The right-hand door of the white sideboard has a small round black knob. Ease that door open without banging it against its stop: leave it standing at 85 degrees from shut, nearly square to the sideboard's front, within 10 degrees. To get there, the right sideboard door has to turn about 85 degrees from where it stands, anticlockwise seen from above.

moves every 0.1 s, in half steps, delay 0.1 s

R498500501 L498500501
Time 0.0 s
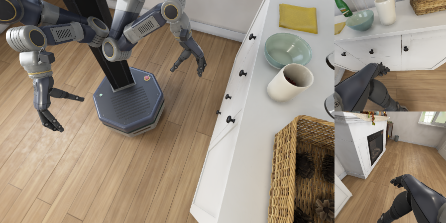C565 R417628306544588484457506410096t515488623i521606624m504606625r487607622l472604602e421628399 L517639357473591467405470495096t515512623i521394624m504394625r487393622l472396602e445633381

hold
Ri501500500r500489501l500498501
Ri502500500m501500500r500458494l502476507
Ri502500500m502500500r502437467l506446496
Rm502500500r503449447l507439468
Rr502477457l505461455
Rl501489465
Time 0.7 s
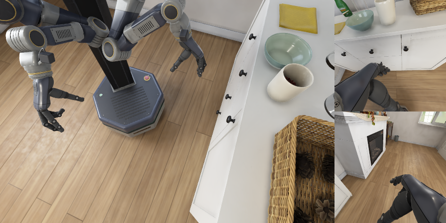C565 R417628306544588484457506410096t515488623i523605624m506606625r489543591l477550598e421628399 L517639357473591467405470495096t515512623i521394624m504394625r487393622l472396602e445633381

Rr500500496l500500486
Rr500500498l501500497
R499502503r500500498l501500498 L499500503
R499508503r500500498e500510500 L499508503e502510499
R500518500r500500498e502522496 L500520500e502522499
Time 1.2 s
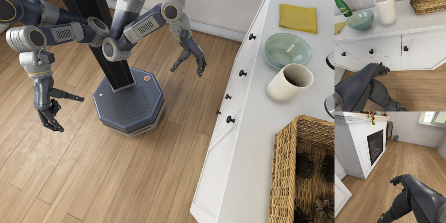C565 R417628306544588484457506410096t515488623i523606624m506606625r490539570l479538563e421628399 L517639357473591467405470495096t515512623i521394624m504394625r487393622l472396602e445633381

R500530500r500500498l500500498e502532496 L500530500e501532497
R498538501e498538501 L498536501e500538500
R499546503e495540508 L498544501e497542506
R499550503r500501499l500501499e490542511 L498550501e493542511
R499544503e494542506 L499546503e496542505
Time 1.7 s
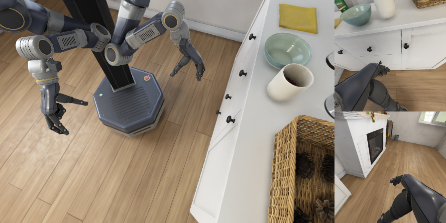C565 R417639306544588485457506410096t515488623i523606624m506606625r490539567l479538560e419638400 L517650357473591467405470495096t515512623i521394624m504394625r487393622l472396602e445644382

R498542501e498540501 L499542503e499542503
R498538501e502540499 L498538501e502540499
R501538502e502540499 L498538501e500540500
R498540501e498540501 L498540501e500540500
R498540501e500540500 L500538500e500540500
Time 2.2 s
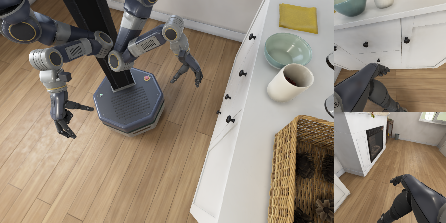C565 R417649306544588484457506410096t515488623i523606624m506606625r490540566l479539559e419647400 L517660357473591467405470495096t515512623i521394624m504394625r487393622l472396602e445653382

R498536501e502540499 L500536500e501540497
R499538503e500540500 L499540503e500540500
R499540503e500540500 L499540503e499540498
R498540501e500540500 L498538501e500540500
R500538500e502540499 L498536501e502540499
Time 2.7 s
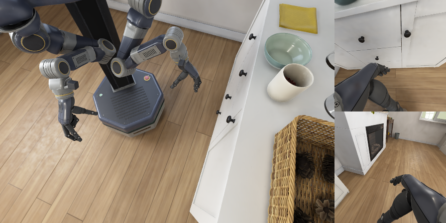C565 R417660306544588484457506410096t515488623i523606624m506606625r490540566l479539559e419658401 L517671357473591467405470495096t515512623i521394624m504394625r487393622l472396602e445664382

R500538500e502540499 L498538501e500540500
R499540503e500540500 L501540502e500540500
R499538503e500540500 L500540500e500540500
R498536501e502540496 L498536501e501540497
R498540501e500540500 L498538501e500540500
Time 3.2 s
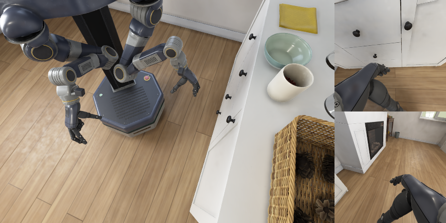C565 R417671306544588484457506410096t515488623i523606624m506606625r490540566l479539559e419669401 L517682357473591467405470495096t515512623i521394624m504394625r487393622l472396602e445675382

R500540500e500540500 L499538503e500540500
R500538500e500540500 L498540501e500540500
R498538501e502540499 L500538500e501540497
R498532501e506540494 L500532500e504540491
R499522503e512536488 L498522501e508534486
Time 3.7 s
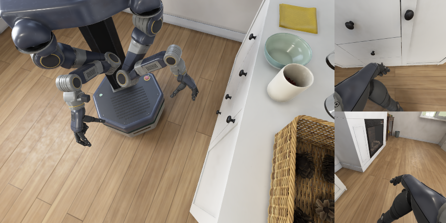C565 R417682306544588484457506410096t515488623i523606624m506606625r490540566l479539559e419680400 L517693357473591467405470495096t515512623i521394624m504394625r487393622l472396602e445686382

R500512500e508522490 L499512503e504520491
hold
R498500501
hold
L500502500
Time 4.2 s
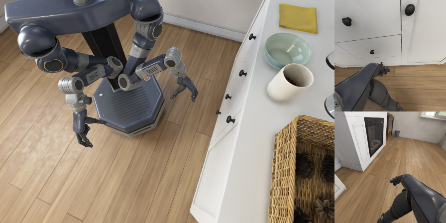C565 R417685306544588484457506410096t515488623i523606624m506606625r490540566l479539559e421685399 L517696357473591467405470495096t515512623i521394624m504394625r487393622l472396602e446690380

hold
R502500499497498499500t500506501i500490501m500493500 L505500504499496498500
R505498492493494500500t500512501i500485501m500488500 L515498514500490496500
R511496487489488502500t500512501i501487500m500488500 L528498528502482492500
R516496479485482502500t500513500i501489500m500488500 L538500540504472491500
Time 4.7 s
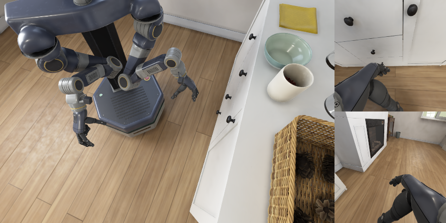C565 R418685305545588483459504409089t515494624i523596626m506600625r490540566l479539559e420686399 L519696358476591466404472492096t515512623i521394624m504394625r487393622l472396602e446690381

R518496475479478501500t500512500i500488500m500488500 L542500547503468489500
R523496472475476501500t500513500i500487500m500488500 L543498549503466489500
R528494472473474502500t500512500i500489500m500488500 L540498553505466488500
R529492471473474502500t500511500i500495500m500489500 L537500555506466487500
R530492473475474501500t500503500i500497500m500495500 L534500557507468489500
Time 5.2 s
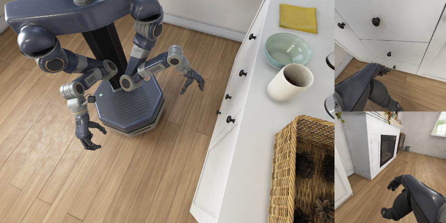C565 R424684298547585476478485404051t515513624i524577625m506581625r490540566l479539559e411691398 L531696371495594465409481464096t515512623i521394624m504394625r487393622l472396602e448692381

R533492473475474501500t500502500m500497500 L530498559507468489500
R536494474473474502500i500498500 L527500561507466489500
R538494478472474500500t500507499i500496499m500496499r500500498l500500499 L524500560507466489500
R541492478474474499500t500501500i500499500m500499500r500500499l501500500 L520500562508468490500
R544490481475474501500t500501500i500501500r500500501 L517498564509466492500
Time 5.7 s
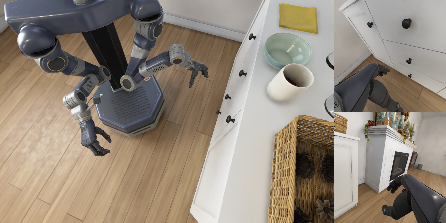C565 R434682291553579469503461408039t515519624i524573625m506574625r490540566l479539559e400697394 L540696387515595473423494436096t515512623i521394624m504394625r487393622l472396602e448692382

R547490481473474502500r500500501l500500501 L514500564509466492500e508506502
R554490485473474502500 L510500564509468492500
R558490489473474502500 L506500566509468492500
R564490490473472502500 L504500565510466494500
R570490493474472499500 L499500566513466495500
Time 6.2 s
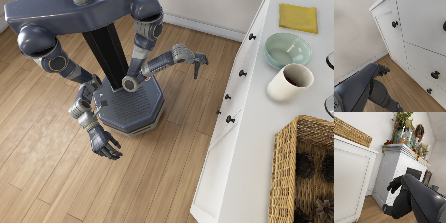C565 R450679285561571464528439426038t515521624i524574625m506573625r490540566l478539560e384704379 L544696407529595489449506414096t515512623i521394624m504394625r487393622l472396602e451693381

R579488500474474499500 L496500565513466495500
R587488506475474501500 L495500563510468494500e510504501
R596488513476476503500 L493500555509472495500e511506503
R603486521478478502500 L491500545508478498500e510504501
R602484528479480501500 L492500533506484499500
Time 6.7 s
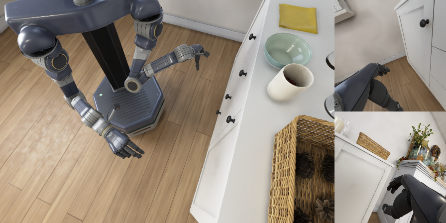C565 R471677286568565465543426448038t515521624i524574625m506573625r490540566l478539560e371703357 L543696422534594507475516405096t515512623i521394624m504394625r487393622l472396602e453694381

R601484533483482499500 L494500522504490500500
R600486536486486499500 L497500511503494501500
R598488540488488500500
R595490544490490499500
R595490546490492499500
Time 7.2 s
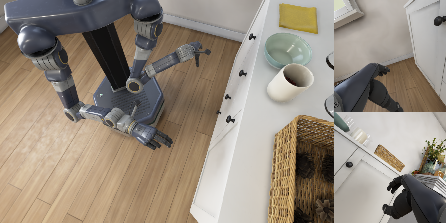C565 R499673295573560467551420467038t515521624i524574625m506573625r490540566l478539560e381698338 L542696428533593513483520403096t515512623i521394624m504394625r487393622l472396602e454694381

R594490549493494500500
R592490550496496500500
R589492552496498500500
R588492555497498499500e577478508
R589494557497498499500
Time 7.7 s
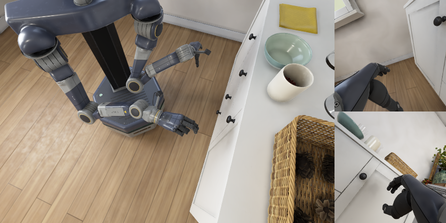C565 R528670310575558468553418476038t515521624i524574625m506573625r490540566l478539560e406693337 L542696428533593513483520403096t515512623i521394624m504394625r487393622l472396602e454694381

R583492553
R571494549
R557494538
R542496528
R526498520
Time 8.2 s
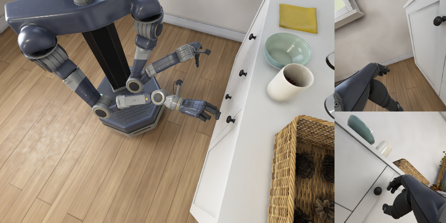C565 R547668322575557468553418477038t515521624i524574625m506573625r490540566l478539560e420687341 L542697428533593513483520403096t515512623i521394624m504394625r487393622l472396602e454694381

R511498510
hold
hold
hold
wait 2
R496498500 L498498501
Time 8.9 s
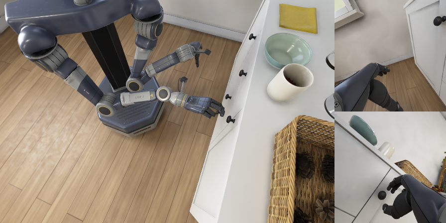C565 R550668324575557468553418477038t515521624i524574625m506573625r490540566l478539560e424686343 L542697428533593513483520403096t515512623i521394624m504394625r487393622l472396602e454694381

hold
hold
hold
R510500497
R521502492500498500500
R532504488
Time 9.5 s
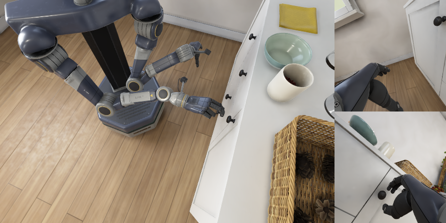C565 R551668324575557468553418477038t515521624i524574625m506573625r490540566l478539560e424685343 L542696428533593513483520403096t515512623i521394624m504394625r487393622l472396602e454694381

R538506482
R537506485
R531506486
R521506492
R513506495
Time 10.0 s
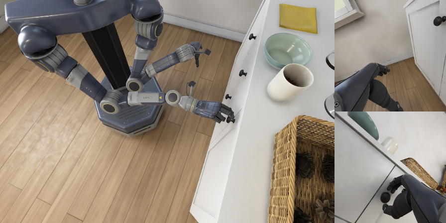C565 R561670320575558468553418478038t515521624i524574625m506573625r490540566l478539560e432679344 L542696428533593513483520403096t515512623i521394624m504394625r487393622l472396602e454694381

R506510499
R502512499
R498510501
hold
hold
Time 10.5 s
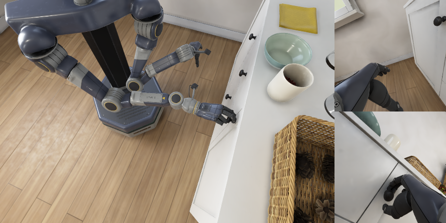C565 R563673319576557468553418478038t515521624i524573625m506573625r490540566l478539560e433678346 L542696428533593513483520403096t515512623i521394624m504394625r487393622l472396602e454694381

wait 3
R497496499
hold
R498496501
hold
hold
Rt500504500i500497500m500496500
Rt500510500i500490500m500490500
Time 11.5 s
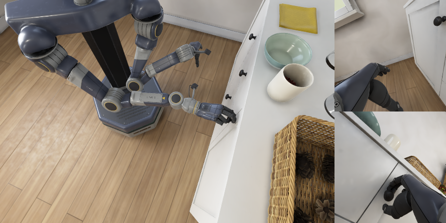C565 R563673319575557468553418478038t515521624i524573625m506573625r490540566l478539560e433678346 L542696428533593513483520403096t515512623i521394624m504394625r487393622l472396602e454694381

Rt500508499i500497500m500496499r500500499l501500499
Rt500501500i500499500m500498500r500501500l501500500
Rt500504499i499497499m500497499
Rt501516496i499490498m500491497r500500498l500500498
Rt503528490i498485496m500486494r500500497
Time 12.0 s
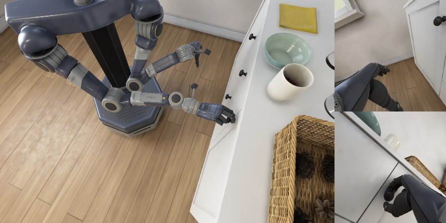C565 R563673319575557468553418478025t515527624i524568625m506566625r490541566l479539560e433678346 L542696428533593513483520403096t515512623i521394624m504394625r487393622l472396602e454694381

Rt504532487i498483495m499485494l500500497
Rt503530488i498484495r500500497l501500497
R496496500t503529489m499487495r500500497
R491496501t503526490i498486496m500489495l501501498
R486494504t503524492i498488497m500490496r500500497l500500498
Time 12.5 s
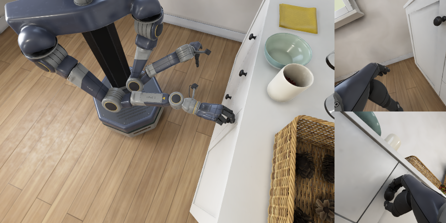C565 R563673319575558468553418478020t515529624i524566625m505564625r490540562l479539555e433678346 L542697428533593513483520403096t515512623i521394624m504394625r487393622l472396602e454694381

R481494504499498498500t503521493i498489497m500491496l500500498
R473496505499496498500t502519494i499489497m500492497r500501497l500500498 L497498502
R463494508500496500500t502517495i499490498m500492497l500501498
R451494511500494500500t502515496i499490498r500501498
R442494511499492498500t501514496r499501498l500501499
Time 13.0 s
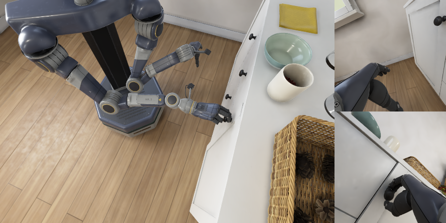C565 R558673321576558471554419479022t515530624i524568626m506565626r490541558l479540552e427683342 L542697428533593513483520403096t515512623i521394624m504394625r487393622l472396602e454694381

R429494509499492498500t501513496m500492496l500501499
R419494508500490500500t501512496i498491498m500493497r500501499
R408494506500488500500i498493498r500502499e417524454
R403494501500488500500m499494497
R403496497500488500500t503517495
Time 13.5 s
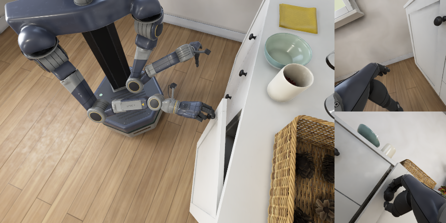C565 R540673324578558477556419484022t514527624i524565625m507564625r490542556l478542551e411689335 L542696428533593513483520403096t515512623i521394624m504394625r487393622l472396602e454694381

R403494492501488502500t504520494i499493498m499493497
R401494486501488502500t504521494m499492496
R404494482500488500500i498492498
R403492478500488500500t505521494e394460442
R405492473501488502500t506520494i498493498e390438435
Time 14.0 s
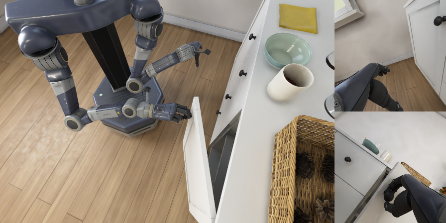C565 R515673323580559488558419492023t513527624i524565625m506565626r490543556l478542551e385690324 L542696428533593513483520403096t515512623i521394624m504394625r487393622l472396602e454694381

R404492466501488502500e390424440
R406492463501488502500
R408494459499488503500t507520495i499495499
R408494454499488503500
R410494451501490502500
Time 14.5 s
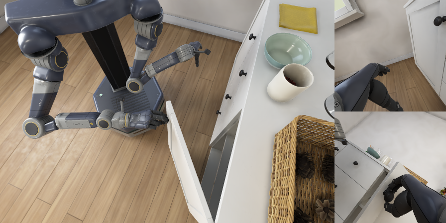C565 R490673316580560499560420500023t512526624i524565624m506565626r490543556l478542551e357669309 L542696428533593513483520403096t515512623i521394624m504394625r487393622l472396602e454694381

R415494446501490502500t508519495i498495499m499492496
R418494444500490500500t509519495 L500500500
R421494440500490500500t510518495i498496499
R423494436501488502500m499492496
R425496435501488502500
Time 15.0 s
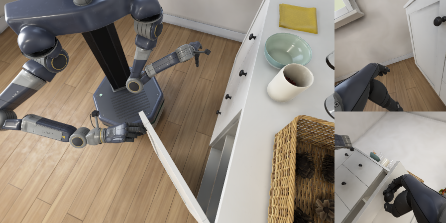C565 R465672301579561509560421508025t514526625i523565625m506566626r490543556l478542551e338636307 L542696427533593513483520403096t515512623i521394624m504394625r487393622l472396602e454694381

R428496438501488502500t505519494i499494499m500491496
R432496436501488502500t505519494i499492498m500490496
R436496431501486502500t505519494i499491497m500490495
R439498429501486502500t505517494
R445498426500486500500t506516495
